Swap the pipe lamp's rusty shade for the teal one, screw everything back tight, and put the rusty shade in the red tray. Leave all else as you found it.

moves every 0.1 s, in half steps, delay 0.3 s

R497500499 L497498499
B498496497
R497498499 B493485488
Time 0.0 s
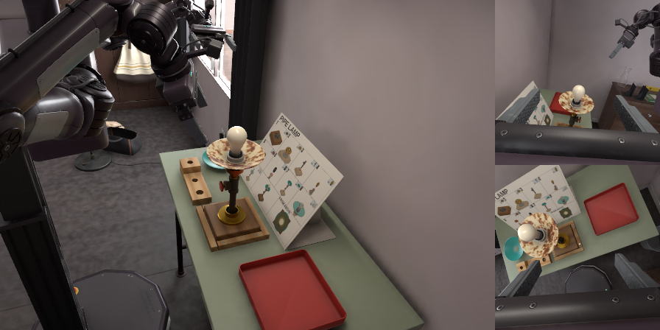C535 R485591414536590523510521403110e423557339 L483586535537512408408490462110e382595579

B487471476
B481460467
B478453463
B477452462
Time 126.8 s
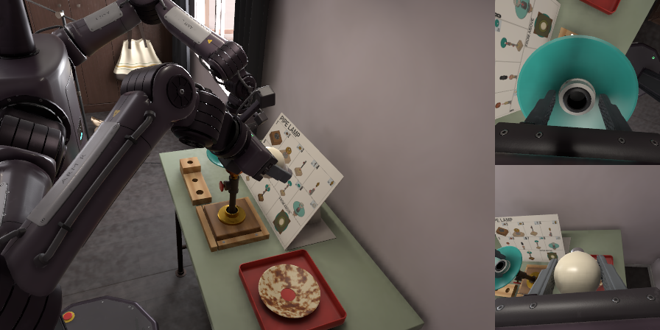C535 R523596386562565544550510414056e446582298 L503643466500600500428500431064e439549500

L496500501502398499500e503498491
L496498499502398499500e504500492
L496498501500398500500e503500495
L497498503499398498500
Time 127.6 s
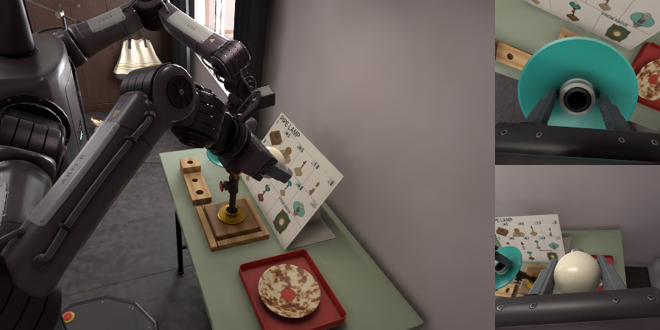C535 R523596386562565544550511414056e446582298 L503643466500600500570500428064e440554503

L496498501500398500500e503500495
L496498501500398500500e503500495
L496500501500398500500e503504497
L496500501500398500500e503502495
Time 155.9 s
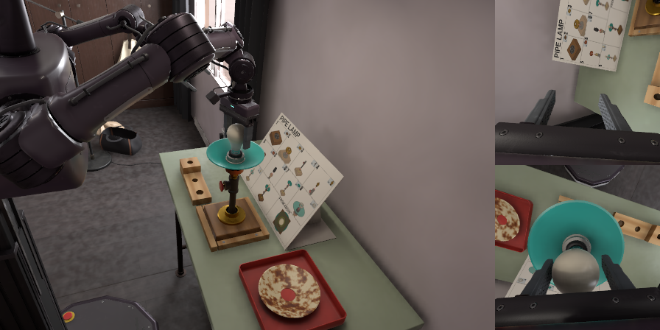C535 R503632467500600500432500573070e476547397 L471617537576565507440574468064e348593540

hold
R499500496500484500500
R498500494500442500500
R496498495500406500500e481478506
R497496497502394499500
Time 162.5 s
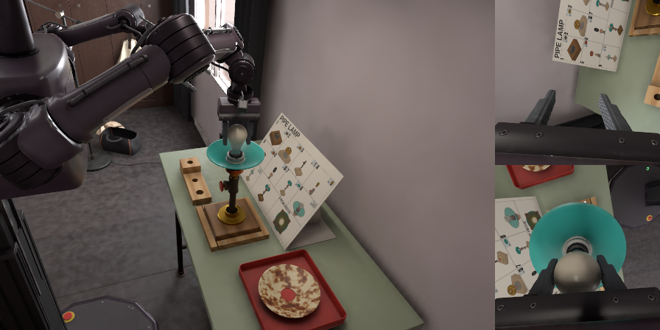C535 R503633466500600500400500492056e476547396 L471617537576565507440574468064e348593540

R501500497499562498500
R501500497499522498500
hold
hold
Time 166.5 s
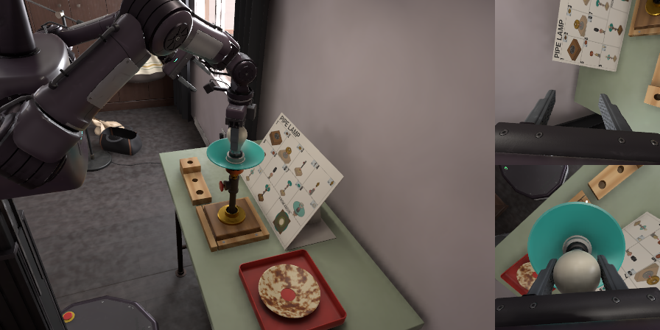C535 R503633466500600500516500599057e466537399 L471617537576565507440574468064e348593540

hold
hold
R499498496500546500500
R499498498500592500500
R499498498500608500500
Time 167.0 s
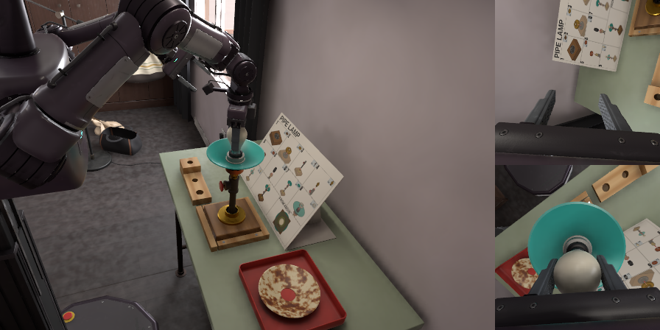C535 R503633466500600500512500599056e466536399 L471617537576565507440574468064e348593540

R497498499502608499500
R497498499502608499500
R499498498502608499500
R499498498502608499500
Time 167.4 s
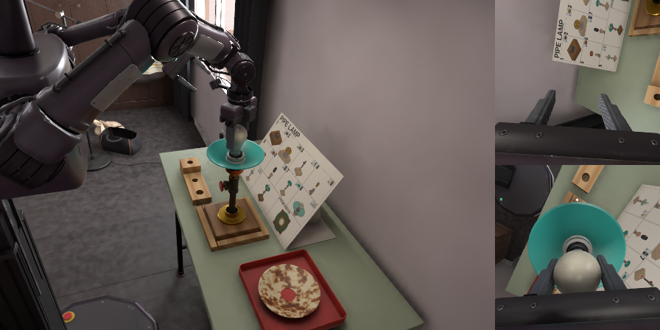C535 R503633466500600499563500578056e469539398 L471617537576565507440574468064e348593540

R499498498499606498500
R499498498499608498500
R499498498502608499500e508514504
R501498497501608497500e500502506
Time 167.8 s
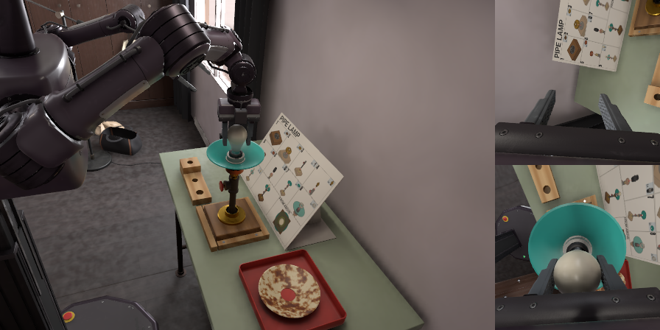C535 R503633466500600500600500506056e474545396 L471617537576565507440574468064e348593540

R500498500499608498500e496500508
R501498497499608498500e496500508
R501498497499608498500e496502508
R501498497499608498500e498504507
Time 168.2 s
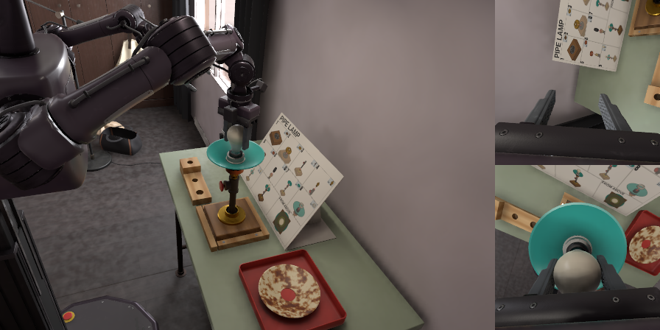C535 R503633466500600500571500430056e477548396 L471617537576565507440574468064e348593540

R501500497499608498500e498504507
R501500497499608498500e498504507
R501500496499608498500e498504507
R501498497500608500500e496500506
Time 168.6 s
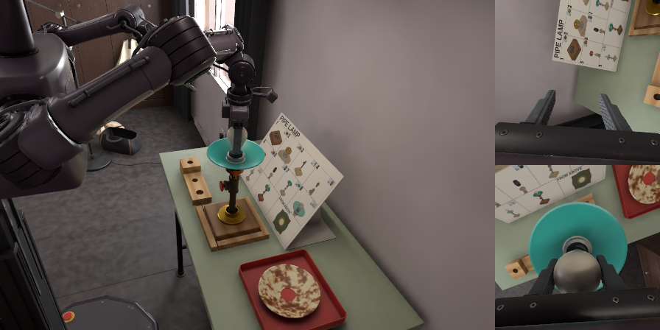C535 R503634466500600500496500400056e477548396 L471617537576565507440574468064e348593540

R501498497500608500500e496500506
R501498496499606498500e497502505
R501498496501608497500e499502504
R501498496501608497500e497500505
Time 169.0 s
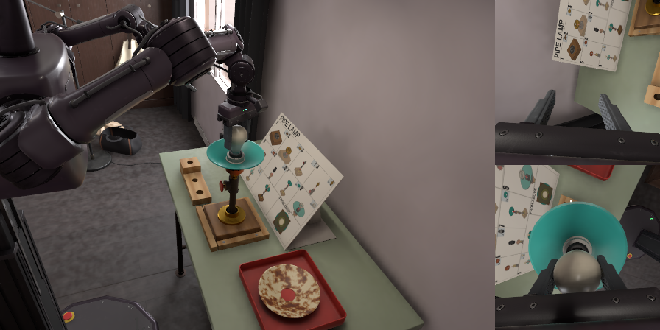C535 R503634466500600500423500436056e477548396 L471617537576565507440574468064e348593540

R501498496501606497500e496500508
R501498496501608497500e498502507
R501498496499600498514e498502507
R499498496499562498500
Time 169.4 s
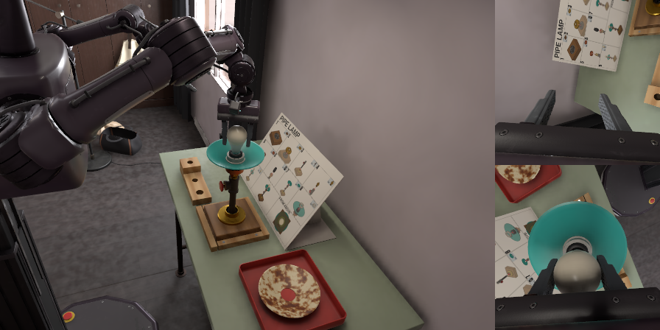C535 R503634466500600500401500514056e477548396 L471617537576565507440574468064e348593541

R499498496
hold
R499500496500500500500
hold
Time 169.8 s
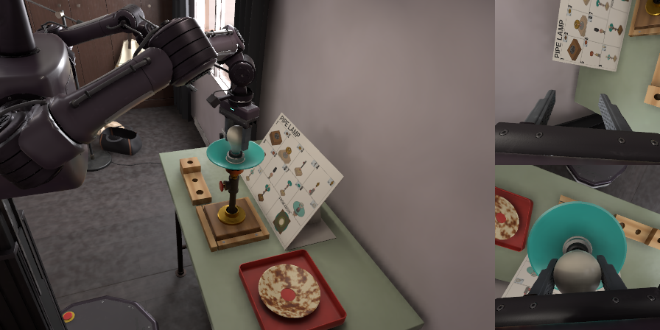C535 R503634466500600500432500573060e477549396 L471617537576565507440574468064e348593540

hold
hold
R497498497
hold
R495498497
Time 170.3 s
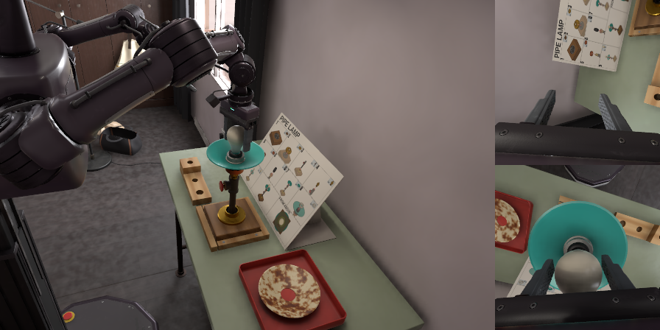C535 R503634466500600500433500574070e477549396 L471617537576565507440574468064e348593540

hold
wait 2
R499498496500454500500e489488506
R499498496500408500500
R497498497500394500500
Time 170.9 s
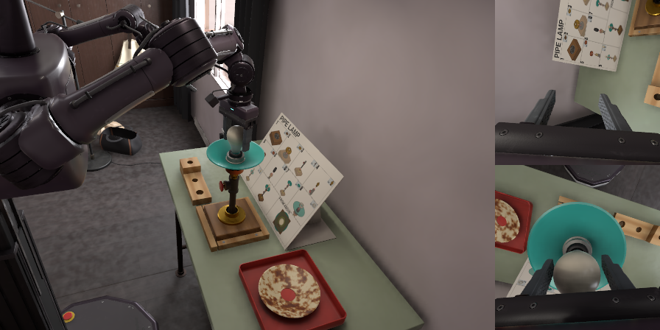C535 R503634466500600500433500574070e477549396 L471617537576565507440574468064e348593540

R497498497500392500500e478476509
R499498496500392500500
R501498496500392500500
R499500496500392500500
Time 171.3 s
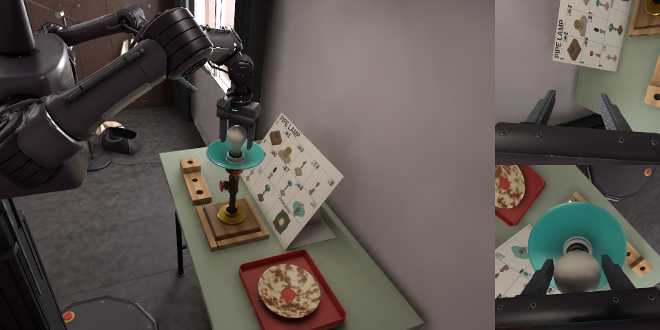C535 R503634466500600500404500527070e474545397 L471617537576565507440574468064e348593540

R499498496500394500500e490494508
R499498496500394500500e499504504
R499498496501392502500e503506503
R499500496500392500500e499502504
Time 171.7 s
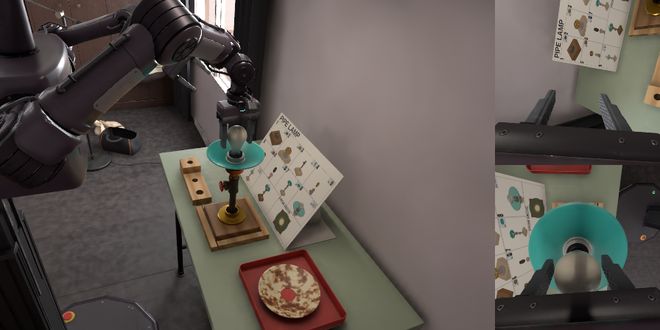C535 R503634466500600499416500446070e470539398 L471617537576565507440574468064e348593540

R499500496500392500500e498502507
R497498497500392500500e498502507
R497498499500392500500e497502505
R499498498500392500500e500504506
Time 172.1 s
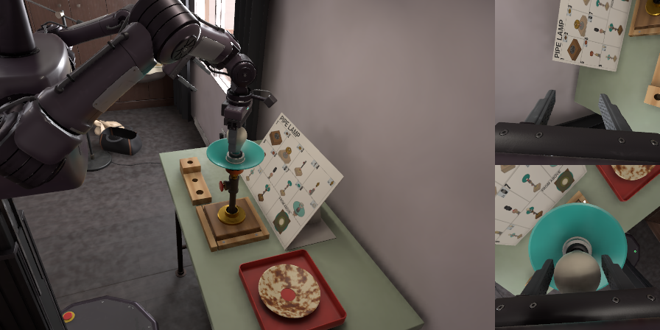C535 R503634466500600500483500401070e469539398 L471617537576565507440574468064e348593540

R499498496500394500500e502506506
R499498496500394500500e499504504
R499500496501392502500e500504506
R499498496501392502500e502506506
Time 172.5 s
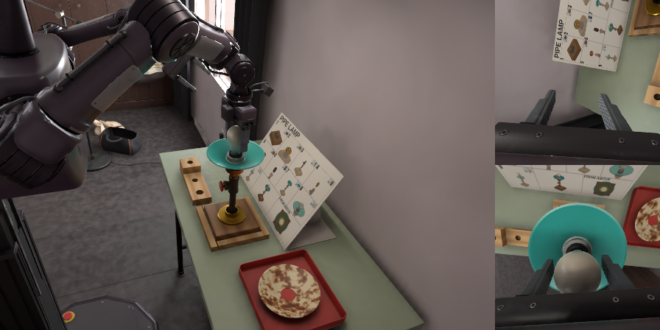C535 R503634466500600499569499428070e469539398 L471617537576565507440574468064e348593540

R499498496500392500500e498504507
R497498497500392500500e498502507
R497500497500392500500e500504506
R499500498500392500500e500504506
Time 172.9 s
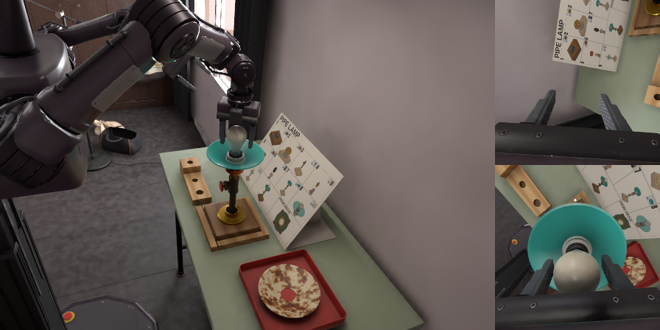C535 R503634466500600500600500492070e469539398 L471617537576565507440574468064e348593540

R499498496500392500481e498502507
R499498496500392500500
R499500496500400500500
R497498497500440500500
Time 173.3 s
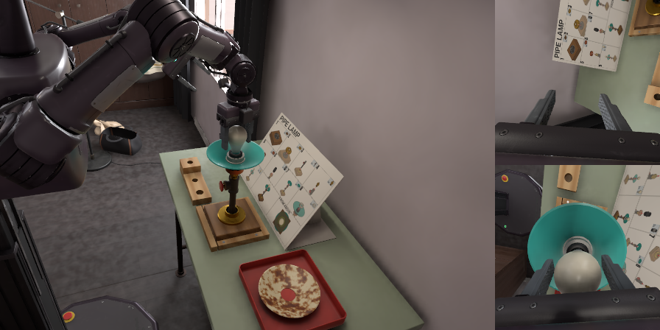C535 R503634466500600500572500569070e469539398 L471617537576565507440574468064e348593540

R497498497500480500500
hold
hold
hold
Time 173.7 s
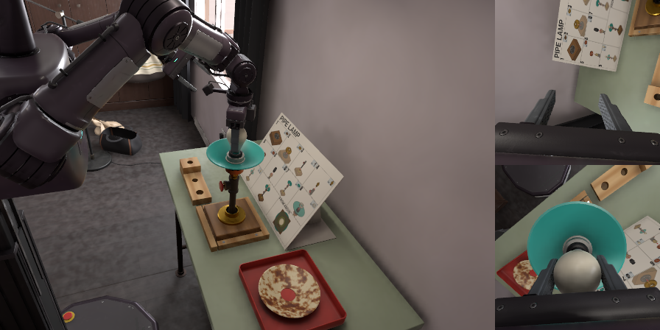C535 R503634466501600500513500599057e466536399 L471617537576565507440574468064e348593540

hold
R497498497500546500500
R497498497500590500500
R497498497500602500500
R497498497502604499500
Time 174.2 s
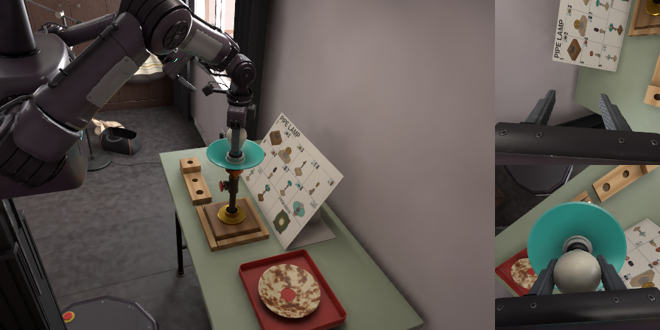C535 R503634466500600500512500599057e466536399 L471617537576565507440574468064e348593540

R497498499502604499500
R497498499500604500500
R499498498502604499500
R497498499501604497500
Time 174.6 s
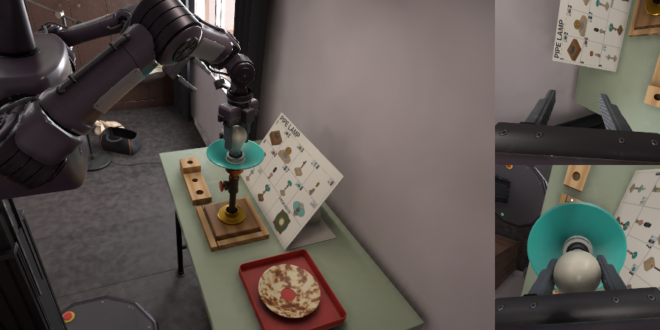C535 R503634466500600500576500565057e471541397 L471617537576565507440574468064e348593540

R499498498499604498500
R499498498500604500500e508518506
R499498498501604497500e501506504
R499498498501604497500e500502506
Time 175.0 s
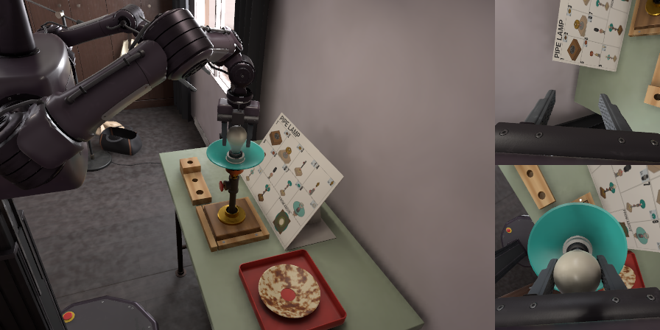C535 R503634466500600500600500490057e475546396 L471617537576565507440574468064e348593540

R501498497499604498500e498502507
R501498497500604500500e495500510
R501498496500604500500e498504507
R499498496499604498500e500506506
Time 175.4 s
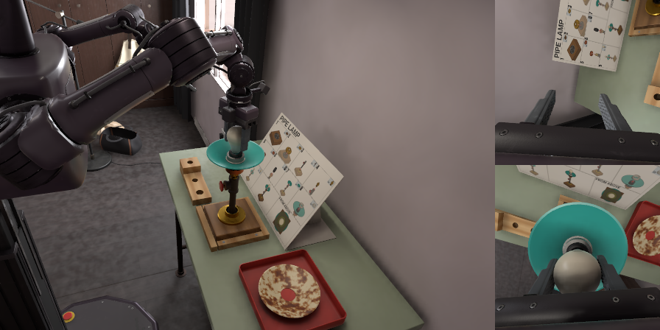C535 R503634466500600500562500421057e477548396 L471617537576565507440574468064e348593540

R501498496499606498500e496500508
R501498496500604500500e494498508
R501498496500604500500e496502508
R501498496500604500500e499504509
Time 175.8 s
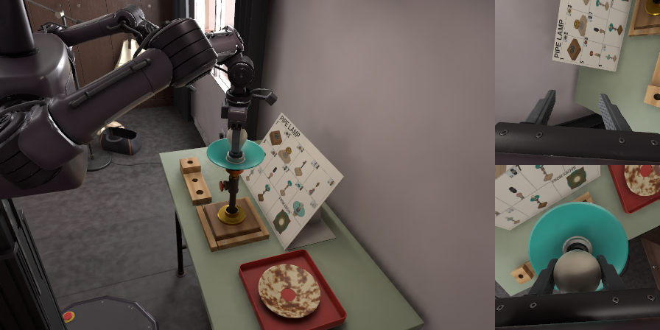C535 R503634466500600500486500401057e477549396 L471617537576565507440574468064e348593540

R501498496500604500500e500504506
R498498494500602500500e500504506
R498498494500586500500e496500508
R498498494500570500500
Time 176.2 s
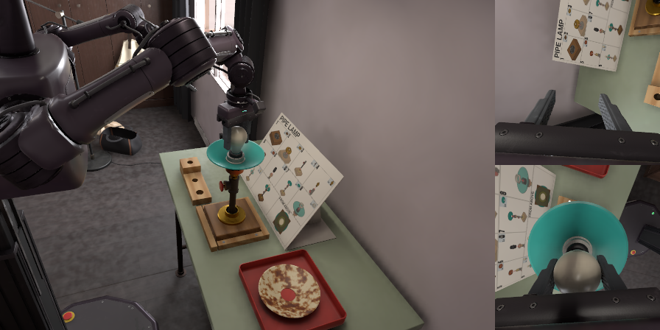C535 R503634466500600500419500441057e477549396 L471617538576565507440574468064e348593541

R498498494500562500500e498502507
R499498496500560500500
R499498498499562498500e498504507
R499500498500562500500e494498508
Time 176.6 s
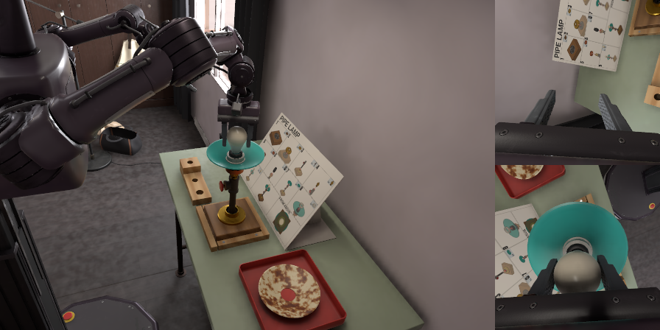C535 R503634466500600500400500503057e477549396 L471617537576565507440574468064e348593540

R499500496500562500504
R499500496500562500500
R499500496502562499500e499502504
R499500496500558500500
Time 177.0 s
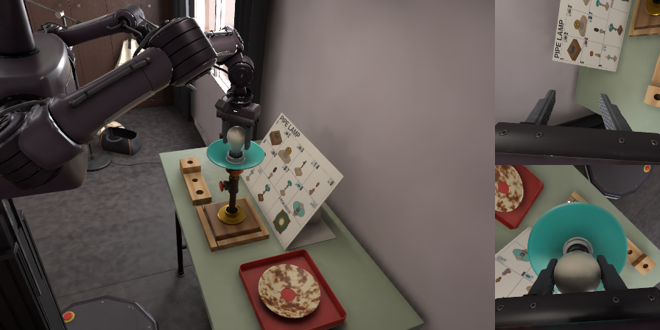C535 R503634466500600500411500546057e477548396 L471617537576565507440574468064e348593540

R496498495500536500500
R499498496
hold
hold
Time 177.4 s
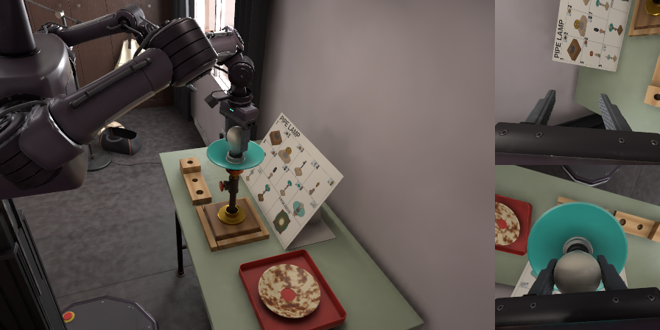C535 R503634466500600500440500580058e477549396 L471617537576565507440574468064e348593540

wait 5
R501498496
hold
hold
R501498496500504500523
hold
hold
hold
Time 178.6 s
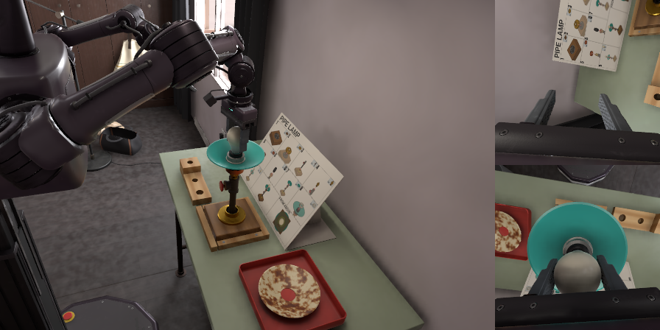C535 R503634466500600500443500582056e477549396 L471617537576565507440574468064e348593540

hold
R497500497
R495496497
R496474499
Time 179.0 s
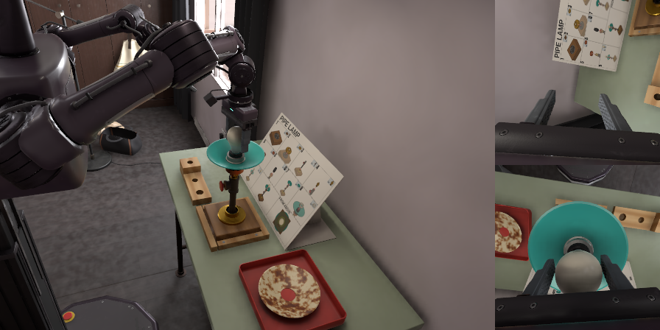C535 R503634466500600500444500583075e477549396 L471617537576565507440574468064e348593541

R497450499e481474506
R499436496e469458508
R497432492501498497500e468458504
R504438480504490494500e481464481
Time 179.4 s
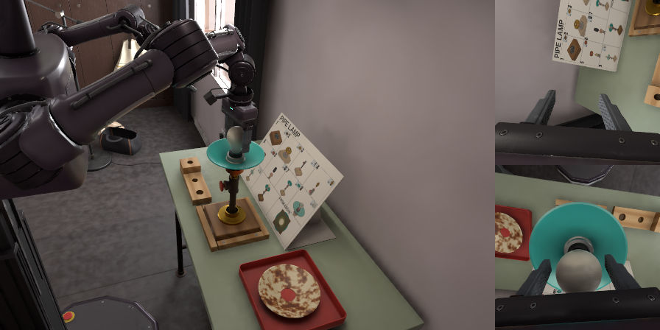C535 R503632466500600499445500583079e477549396 L471617537576565507440574468064e348593540

R511452463506482492500
R516474446508476487500
R517494437510472484500
R517502437509472482500
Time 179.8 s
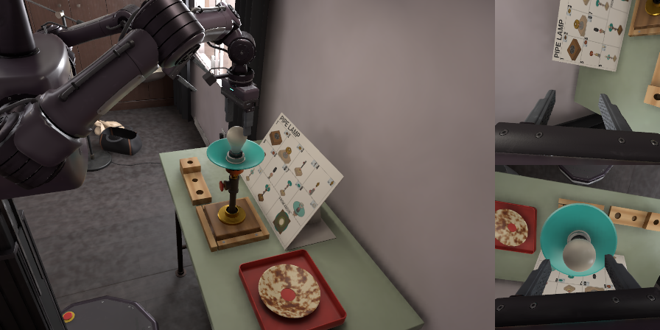C535 R503618464502600501442500581079e471539393 L471617538576565507440574468064e348594540

R516502440506472481500
R514500441506470481500
R516502440506470479500
R517502437504472480500
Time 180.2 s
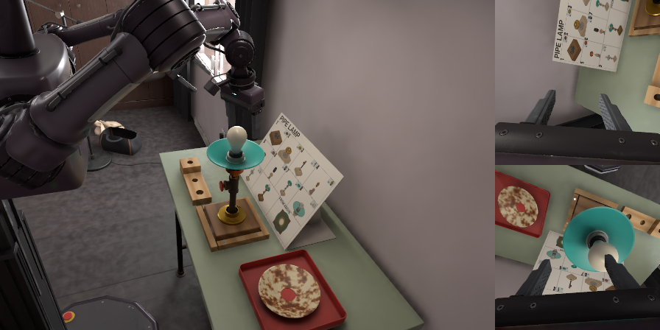C535 R508616452513599509427503568079e474535374 L471617537576565507440574468064e348593541

R517502436504472480500
R517500437503472478500
R517502437501474477500
R517502437501474477500e479518425
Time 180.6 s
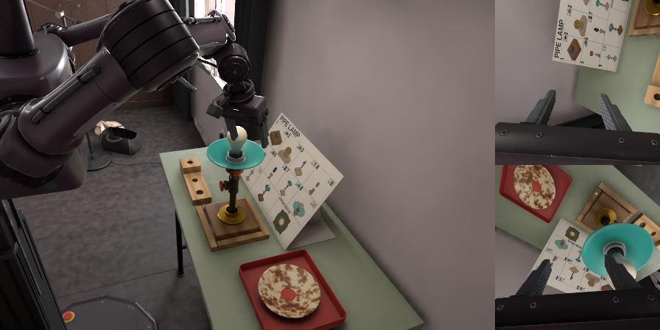C535 R512616439525595517415513550079e474535356 L471617537576565507440574468064e348594540

R517500437501474477500e482534420
R516500440501474477500e489556415
R515502438498474475500e485566416
R517502437498476473500e478574421
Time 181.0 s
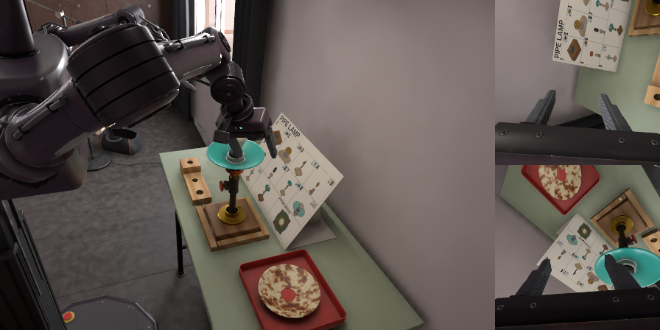C535 R516617425537589526409528531079e470539337 L471617537576565507440574468064e348594540

R517500437498478473500e471578423
R515500438496478474500e464584428
R515500438495478472500
R515502438495478472500
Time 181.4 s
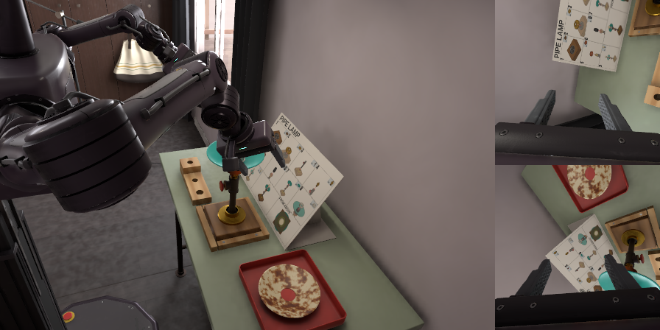C535 R520617412548581534412546513079e466553318 L471617537576565507440574468064e348594540

R515500442495478472500
R513500449494482477500
R510500461494488483500
R506498479496494489500
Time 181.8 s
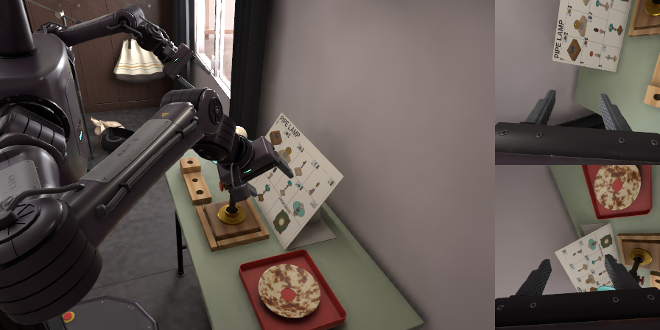C535 R524617399557571541423563497079e455573303 L471617537576565507440574468064e348593540

R500498494
hold
hold
hold
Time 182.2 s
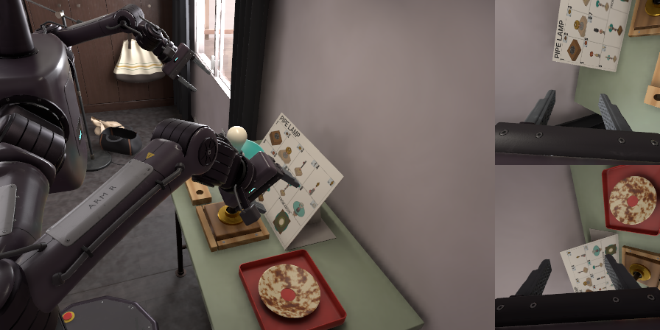C535 R527617390562564544433573488079e445585297 L471617537576565507440574468064e348593540

hold
R498498501
hold
hold
hold
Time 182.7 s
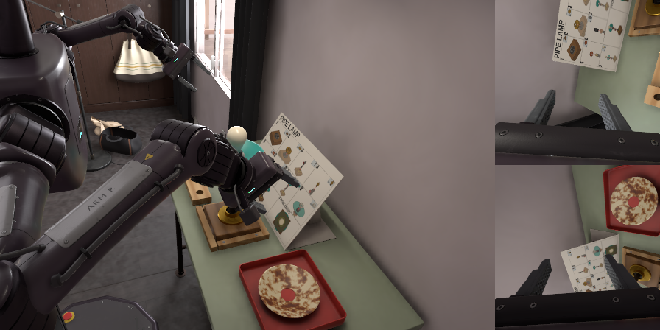C535 R527617390563564544433573488079e445586297 L471617537576565507440574468064e348593540

hold
hold
hold
hold
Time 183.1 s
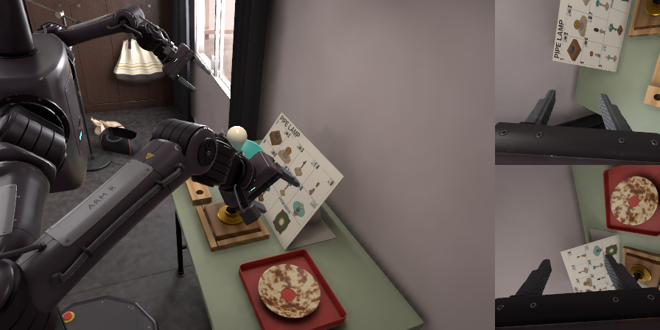C535 R527617390563564544433573488079e445585297 L471617537576565507440574468064e348593540

hold
hold
hold
hold
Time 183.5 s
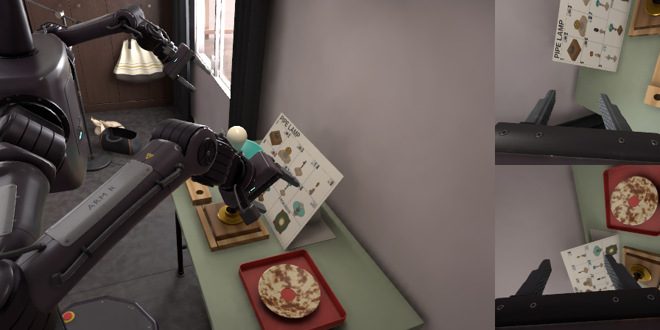C535 R527617390563564544433573488079e445585297 L471617537576565507440574468064e348593540

done
